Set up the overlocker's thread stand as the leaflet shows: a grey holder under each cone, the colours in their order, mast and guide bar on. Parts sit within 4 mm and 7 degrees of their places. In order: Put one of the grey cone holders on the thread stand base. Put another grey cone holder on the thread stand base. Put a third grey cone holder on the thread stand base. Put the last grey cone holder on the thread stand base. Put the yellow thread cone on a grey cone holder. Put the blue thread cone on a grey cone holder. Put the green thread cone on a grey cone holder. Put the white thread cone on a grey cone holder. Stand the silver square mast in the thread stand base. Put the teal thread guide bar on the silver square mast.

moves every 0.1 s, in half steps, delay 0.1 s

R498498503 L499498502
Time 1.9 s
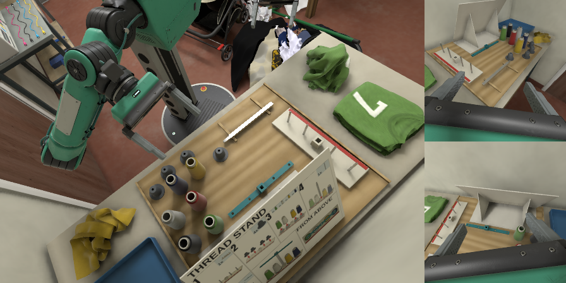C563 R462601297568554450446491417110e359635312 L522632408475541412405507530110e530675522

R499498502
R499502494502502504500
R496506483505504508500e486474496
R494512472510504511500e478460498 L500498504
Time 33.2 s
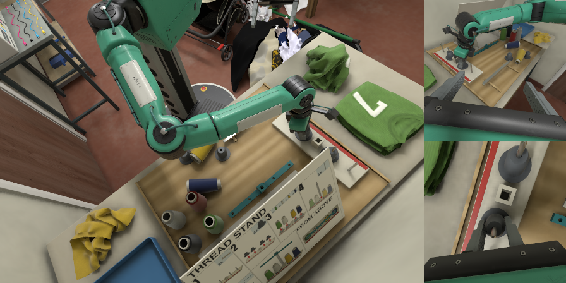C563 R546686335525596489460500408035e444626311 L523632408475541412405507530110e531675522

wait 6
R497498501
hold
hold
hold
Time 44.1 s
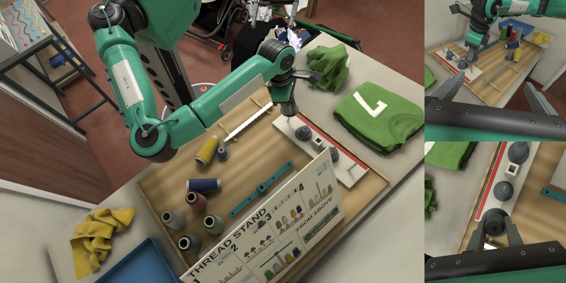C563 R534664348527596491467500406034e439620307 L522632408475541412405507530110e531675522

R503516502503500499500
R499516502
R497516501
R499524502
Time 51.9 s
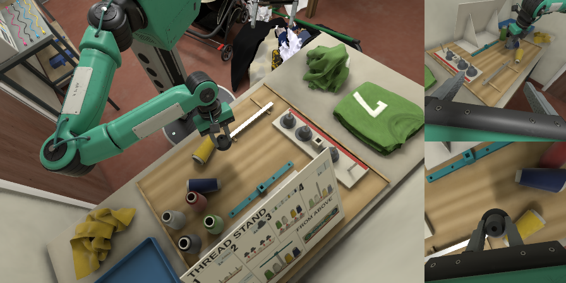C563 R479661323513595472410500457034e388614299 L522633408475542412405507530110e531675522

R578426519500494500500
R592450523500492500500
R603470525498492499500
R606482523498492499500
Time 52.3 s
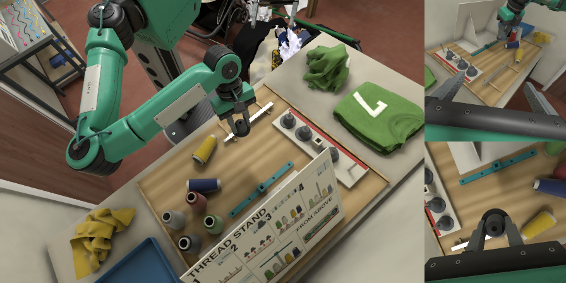C563 R498650328514595474412500453034e410614298 L523633408475542412405507530110e531675522

R608486517498492499500
R609488508498492499500
R609486496499492497500e588492526
R608482486499492497500e584484528
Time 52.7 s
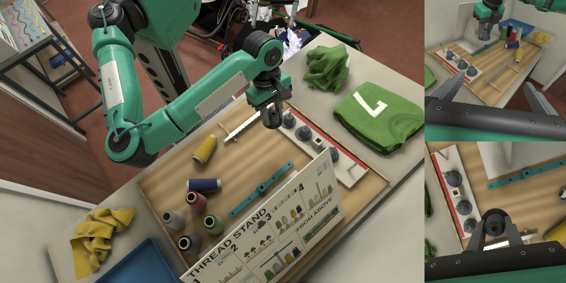C563 R522647329515595474415499448034e431613303 L523632408475542412405507530110e531674522

R608480476499490497500
R603480466498490499500
R599476457499492497500
R594476449499492497500
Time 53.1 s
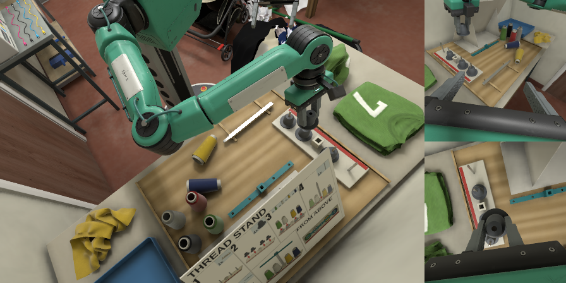C563 R544643322516596476418499442034e447610310 L523632408475542412405507530110e531675522

R593474441499492497500
R590480434497492498500
R585492434497492498500
R578522438498492496500
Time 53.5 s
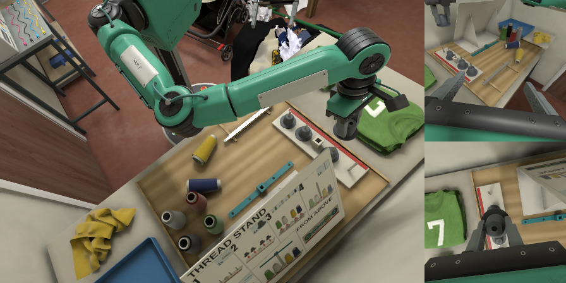C563 R564640309518596477422499437034e462605319 L523633408475541412405507530110e531675522

R566554445498494496500
R544582457
R526596471498498499500
R510586485
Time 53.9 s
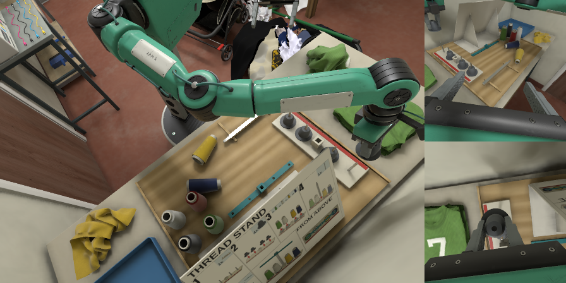C563 R575655301519596478424500435034e472610329 L523633408475541412405507530110e531675522

R502564494
R497534498
R496512500
hold
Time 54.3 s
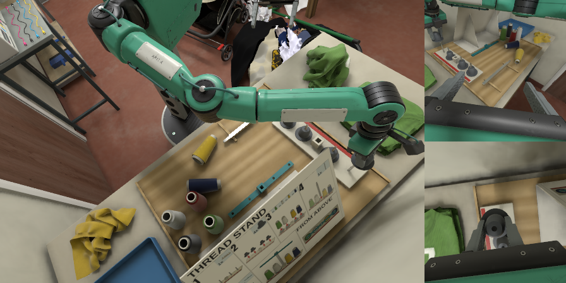C563 R575664300519595477424500435034e472614330 L523632408475541412405507530110e531675522

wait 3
R496498500
R493498500
hold
hold
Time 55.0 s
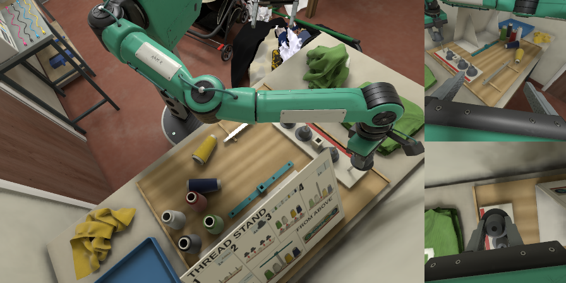C563 R575664300519595477424500435034e472614329 L523632408475541412405507530110e531675522

hold
R493504503501498498500
R491510503
R490514501501500498500
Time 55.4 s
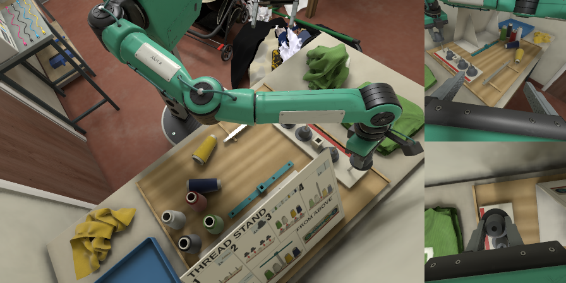C563 R574666300520595478425501434034e470615328 L523632408475541412405507530110e531675522

R494514501
R497516501
R499518502
R497526501
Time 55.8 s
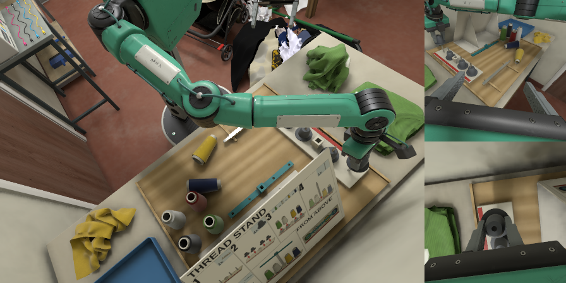C563 R574670300520595478425501434034e470617328 L523633408475541412405507530110e531675522

R496534502
R496546502
R497550501
R497546501
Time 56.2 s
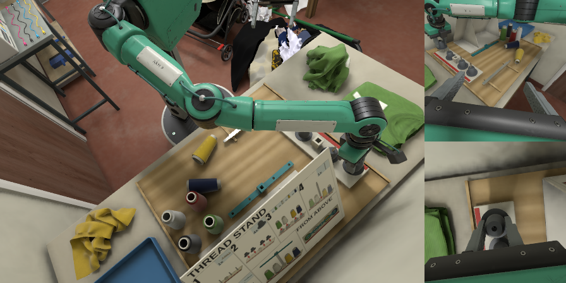C563 R574679300520595478425501434034e470621329 L523633408475541412405507530110e531675522

R496538502
R496526502
R499516502
hold
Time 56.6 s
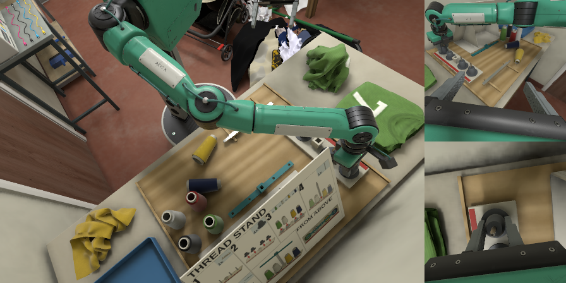C563 R574686300520595478425501434034e471624330 L523632408475541412405507530110e531675522

R496500502
hold
hold
R497502501500500500518
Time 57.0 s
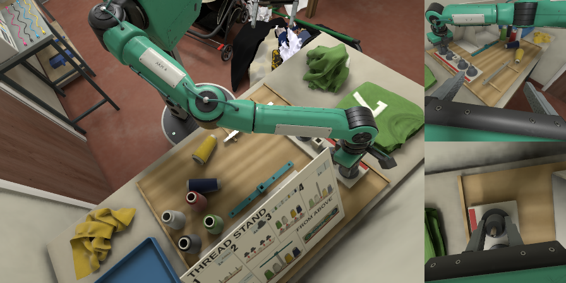C563 R574686300520595478425501434034e471625330 L523632408475541412405507530110e531675522

hold
R497498501
hold
hold
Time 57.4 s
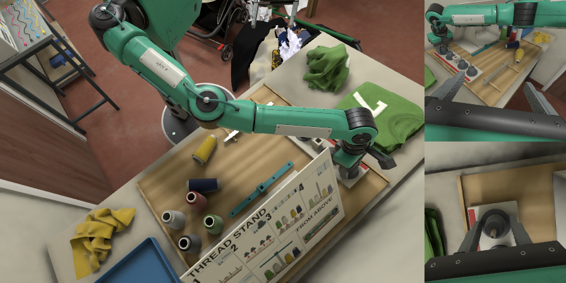C563 R574686300520595478425501434052e471625331 L523633408475541412405507530110e531675522

hold
hold
R497498501500500500518
hold
hold
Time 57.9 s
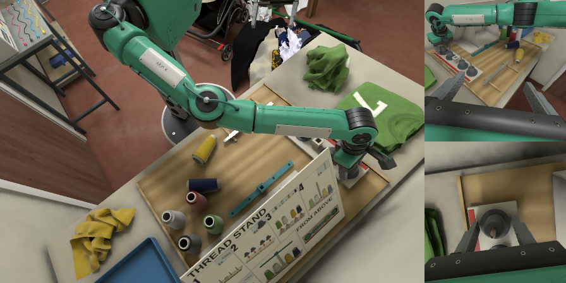C563 R574686300520595478425501434070e471625331 L523632408475541412405507530110e531675522

hold
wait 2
R496470502
R496438502
R497408501
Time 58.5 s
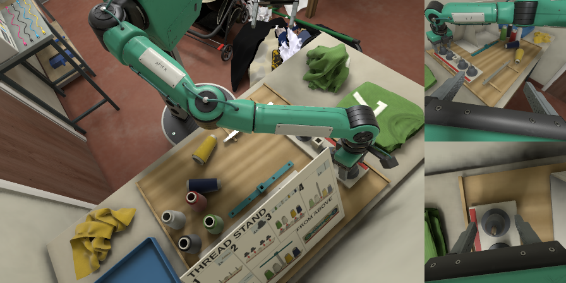C563 R574680300520595478425501434070e470622329 L523633408475541412405507530110e531675522

R496394502
R496388502
R494390506502498501500
R483392515505492503500
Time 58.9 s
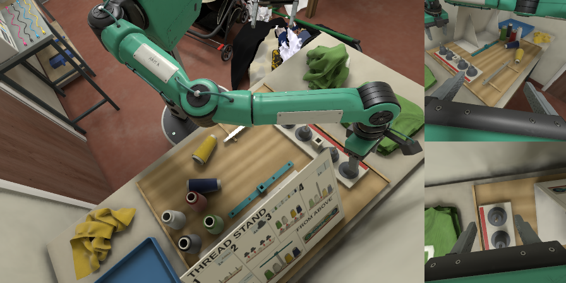C563 R573657300521595478425501434070e470611326 L523632408475541412405507530110e531675522

R467398529507484507500
R445420545510472511500
R427444562513462518500
R414472571515456521500
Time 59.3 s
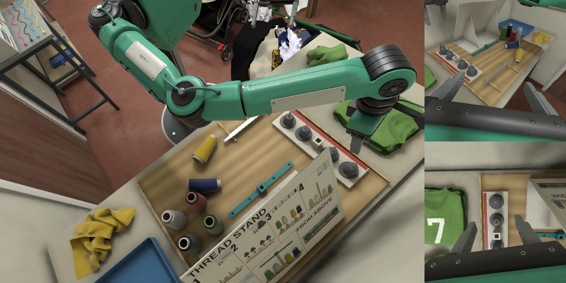C563 R563640309516598488439501421070e462604320 L523632408475541412405507530110e531675522

R408488577514454523500
R403500573513450525500
R399502568510450528500e461500475
R395502561509450530500e461476475 Le496498502
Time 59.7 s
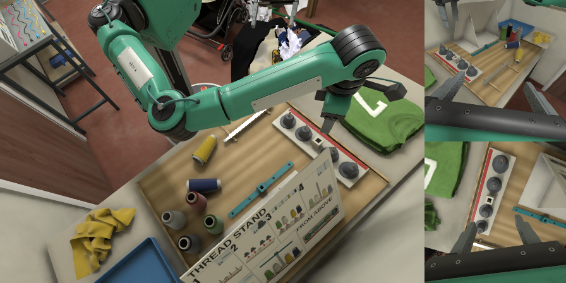C563 R543639325501600500471500404070e453605313 L523632408475541412405507530110e531675522

R389502555507448530500e460454477
R385502545504448531500e456440479
R385502538501448532500e460438484
R383502530498448529500e460432489
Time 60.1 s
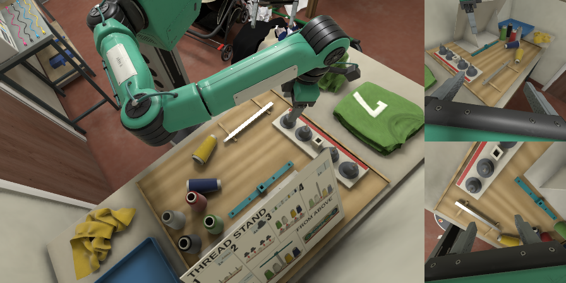C563 R520639335480598498509500400070e443593308 L523632408475541412405507530110e531675522

R382502522495448530500e458428492
R379504511493450529500e459430497
R382502503492450528500e458428502
R382504496488450526500e454424506
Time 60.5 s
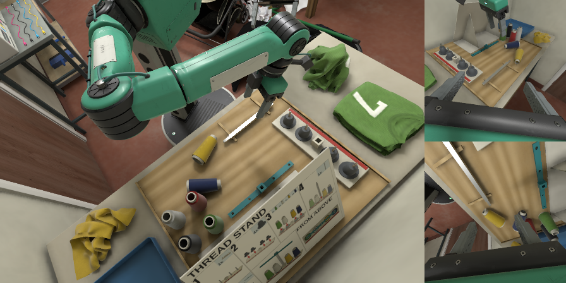C563 R495640338465592481546500411070e432578306 L523633408475541412405507530110e530675522

R383504489485452524500e452438505
R387516484484454521500e451474495
R395532483485456519500e456504486
R411556483485462516500e472522484
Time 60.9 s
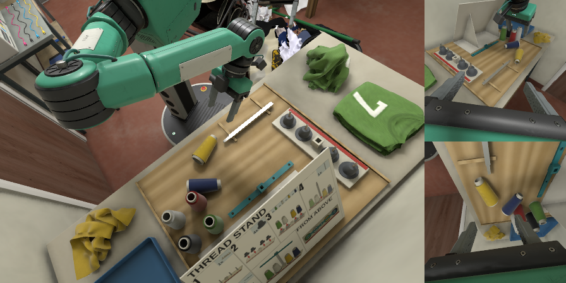C563 R472643335462582458573499432070e421571305 L522632408475541412405507530110e531675522

R428576487487470513500e490534486
R450592492492480509500e511542490
R469596497495486504500e521552490
R483584501497492501500e519558489
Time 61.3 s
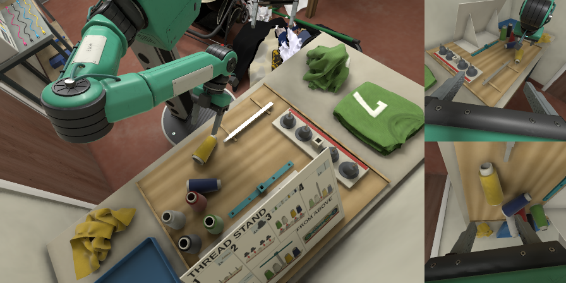C563 R461662332465576446584500446070e421579303 L523632408475541412405507530110e531675522

R492562502
R496532502
R499508502500500500500
hold
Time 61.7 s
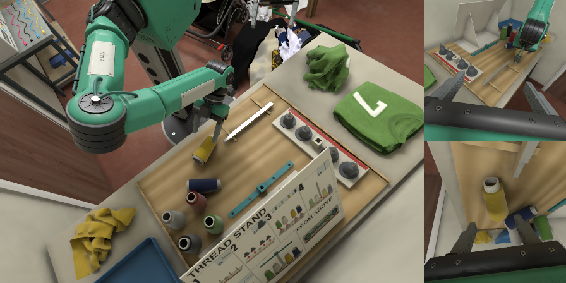C563 R460671332465576445585500447070e424585302 L522632408475541412405507530110e530674522

R499498502
hold
hold
hold
R501498503
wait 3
R499524497501498498500
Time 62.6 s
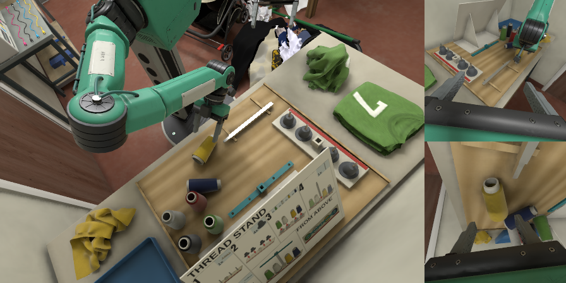C563 R460671332465576445585500447070e424585302 L523632408475541412405507530110e530674522

R500550493504498498500
R497564491
R495562490
R497550493
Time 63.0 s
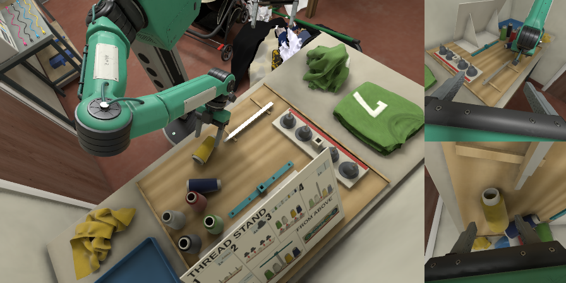C563 R460682330466577446585500447070e425592301 L523633408475542412405507530110e530674522

R497534498
R499518502
hold
hold
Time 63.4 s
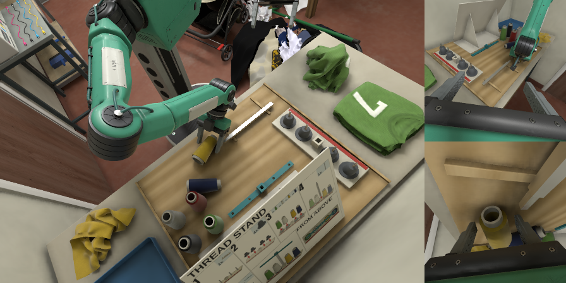C563 R460689330466577446585500447070e426595301 L523632408475542412405507530110e530674522

hold
R497498501501500498460
R497498501500500500460
R499498502500500500460
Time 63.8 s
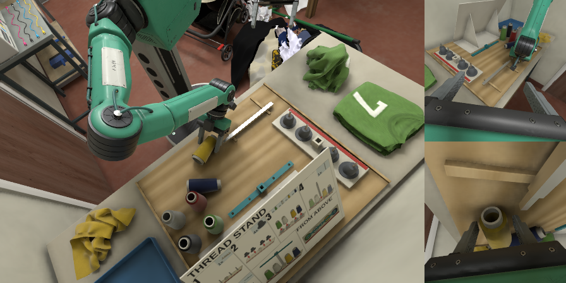C563 R460689329467577446585500447047e426595301 L522632408475541412405507530110e530674522

R499498502500500500460
R499498502500500500490
R499498502500500500490
R499498502500500500490
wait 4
R501474503
R505446503501500498500e486468500
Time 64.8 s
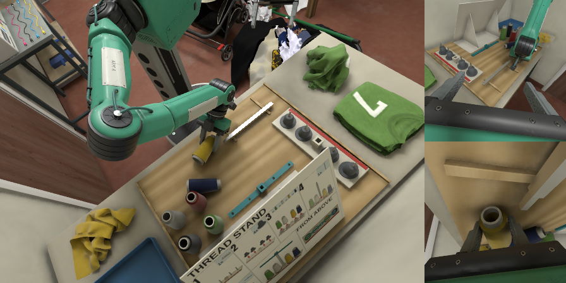C563 R460688330466577446585500447047e425594301 L523633408475541412405507530110e530674522

R522428507512506493500e471454498
R544426514521516485500
R567440517531522477500
R584462518538526470500
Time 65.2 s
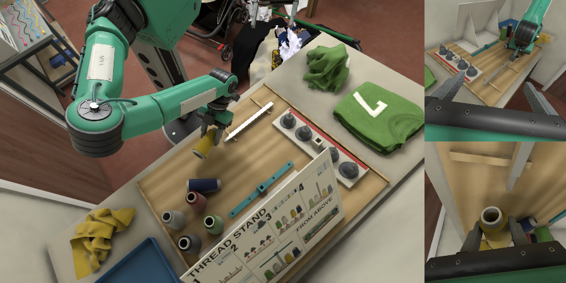C563 R465675331469584455582500443047e420587301 L522632408475541412405507530110e531674522

R592472519540528467500
R595472518538528463500
R598470518535528461500
R597466515534530458500e483510496
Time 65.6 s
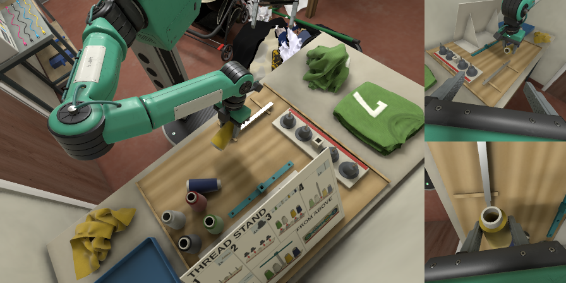C563 R487667335488599489567500426047e413589299 L523633408475542412405507530110e531674522

R598464513532530457500e488512497
R598460510531528456500e492516497
R599458509527528453500e491516496
R600456507526528452500e497516498
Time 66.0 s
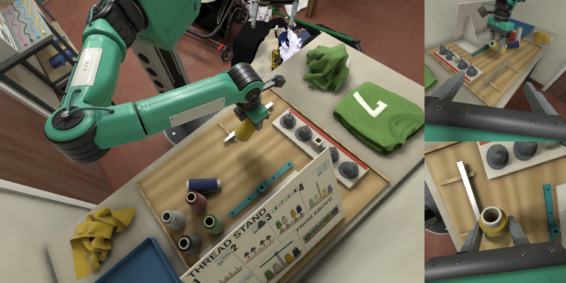C563 R508659337519597512550500414047e410591299 L523632408475541412405507530110e531674522

R600452503522528450500e501518498
R600450500521528449500e506518499
R598448499517530447500e512518500
R595454497515530448500e516518501
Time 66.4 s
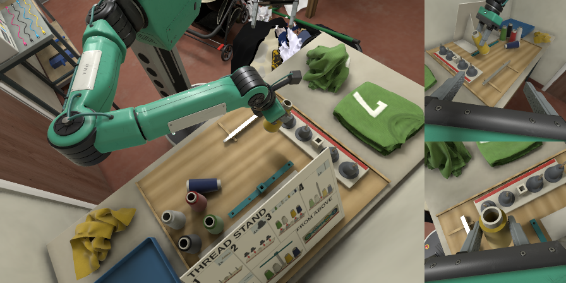C563 R529649337556581518531500405047e411594298 L522632408475542412405507530110e530674522

R583478496512524455500e525524502
R565508499508518465500
R538532500505512477500
R515542502
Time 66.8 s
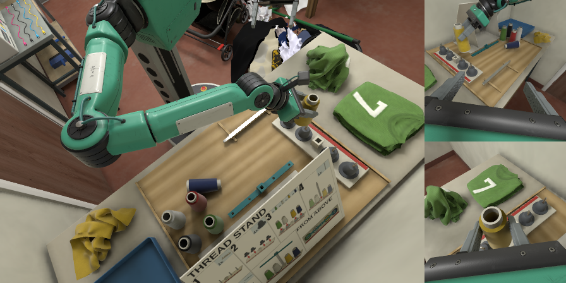C563 R546646335579560512515501401047e415600299 L523632408475541412405507530110e530674522

R502528504500502496500
R498510503499500497500
hold
hold
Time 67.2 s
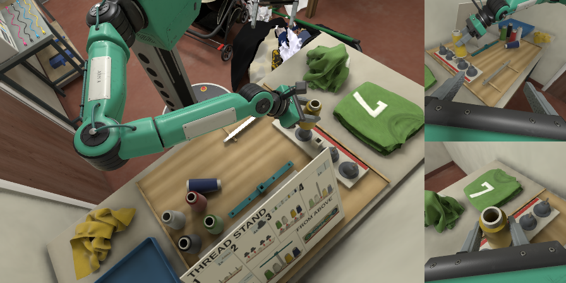C563 R547651335581557512514501401047e415603299 L522632408475542412405507530110e530674522

R507516500
R512536496
R509552497e517520504
R501554498e514524504 Le501502498
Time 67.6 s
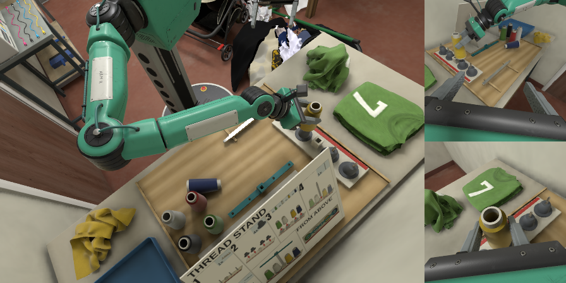C563 R549657334581557512514501401047e418606299 L523633408475541412405507530110e530674522

R498552503e514528504
R498546503
R499530502
R497520501
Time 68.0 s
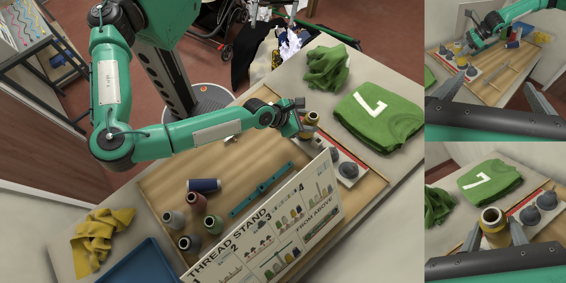C563 R549668334581557512514501401047e419612300 L523632408475542412405507530110e531675522

R497508501
hold
hold
R500500500499500502513
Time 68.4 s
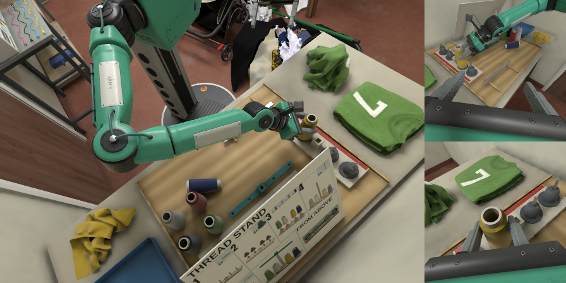C563 R549670335581557512514501401047e419613300 L522632408475541412405507530110e531675522

hold
hold
hold
hold
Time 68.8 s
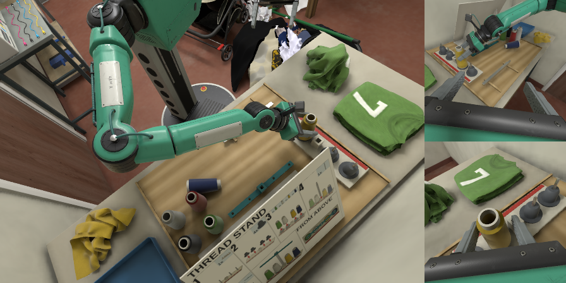C563 R549670334581558512514501401060e419612300 L523632408475541412405507530110e531675522

hold
R498470503500500500506
R494440501
R481416493497502508500
R464414482496502521500e483420496 Le500500500
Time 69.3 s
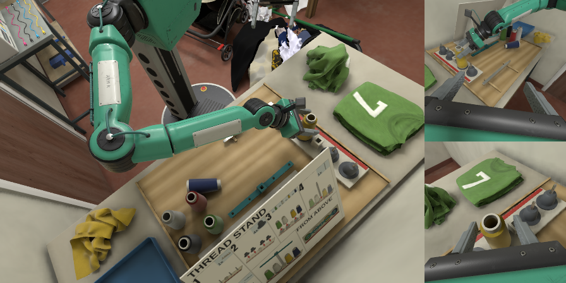C563 R548662334580559512514501401066e417606299 L523633408475541412405507530110e531675522

R438438467493502536500e473420497
R412470456492500550500e469438499
R394496446493500559500e471454501
R388508445492502564500
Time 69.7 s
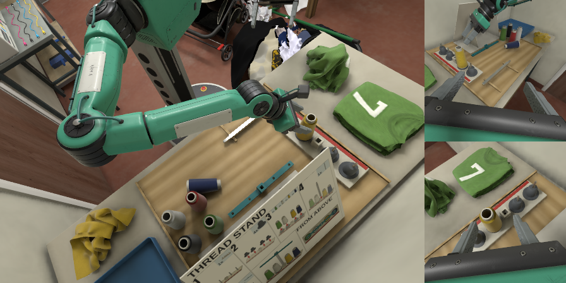C563 R533651326560579508513500401066e410592299 L522633408475541412405507530110e531675522

R386514444492502564500
R386514444492502564500
R385512443491502566500
R384512444491500566500e509480504
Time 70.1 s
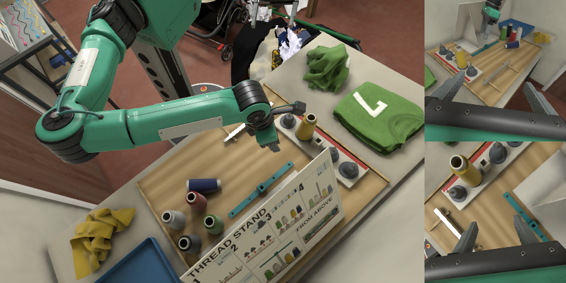C563 R509654314519598503511501401066e407588299 L522632408475541412405507530110e531675522

R385512446492500564500e514482504
R386512444491502563500e517488504
R386510444491502563500e519494503
R388512445492502564500
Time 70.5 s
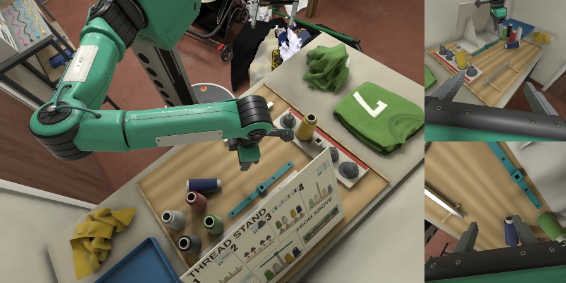C563 R485657302474597498510500401066e408585299 L522632408475541412405507530110e531674522

R398528451494502558500
R417544459493502548500
R447554475494500532500
R475552491498500515500
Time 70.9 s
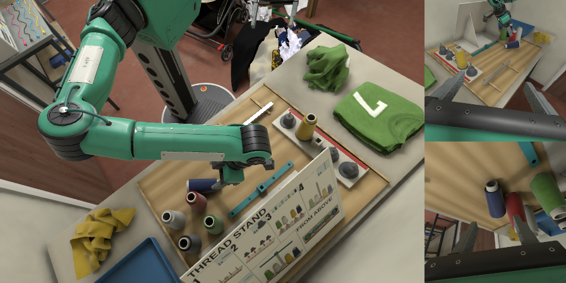C563 R466664293440580495509500400066e411589299 L522632408475542412405507530110e531674522

R491530499
R497508501
hold
hold
